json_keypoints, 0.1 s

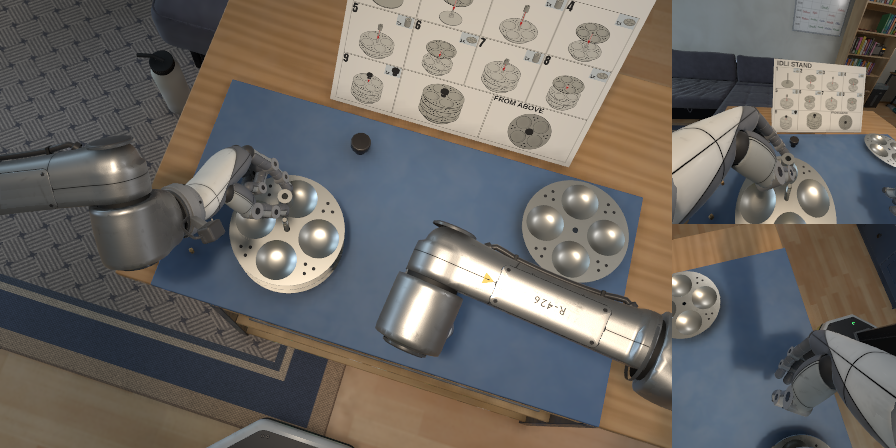R 529 -102 110, 63 33 -70, -48 -54 -69, 17, tips 16 34 134, 25 67 135, 7 67 136, -11 43 71. L 571 111 182, 13 -63 -77, -98 -19 0, 7, tips 16 -34 135, 17 -66 136, 7 -47 75, -11 -44 67. Base. Camera 314 -44 1039, 27 8 -96, 30 -95 0
{"right": {"points": [453.7, -141.9, 194.2, 537.7, -91.8, 122.3, 520.0, -111.6, 97.1], "thumb": [15.8, 34.0, 134.0], "index": [25.2, 66.6, 135.0], "middle": [7.1, 67.1, 135.7], "ring": [-10.6, 43.4, 71.3]}, "left": {"points": [556.3, 186.6, 274.5, 558.3, 108.6, 182.4, 584.5, 113.7, 182.5], "thumb": [15.7, -33.7, 134.5], "index": [16.8, -66.2, 135.6], "middle": [6.9, -47.0, 75.5], "ring": [-11.0, -44.0, 67.1]}, "base": [0.0, 0.0, 0.000]}

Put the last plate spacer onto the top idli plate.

{"right": {"points": [466.1, -166.0, 193.6, 547.6, -112.1, 121.5, 531.1, -133.3, 96.4], "thumb": [16.1, 34.2, 134.3], "index": [25.2, 67.5, 135.0], "middle": [7.1, 67.0, 135.7], "ring": [-10.6, 43.5, 71.8]}, "left": {"points": [537.0, 182.3, 273.2, 541.0, 104.9, 180.9, 560.6, 108.6, 180.9], "thumb": [15.3, -37.3, 133.6], "index": [17.9, -62.0, 134.3], "middle": [6.8, -47.3, 75.7], "ring": [-11.0, -43.9, 67.1]}}
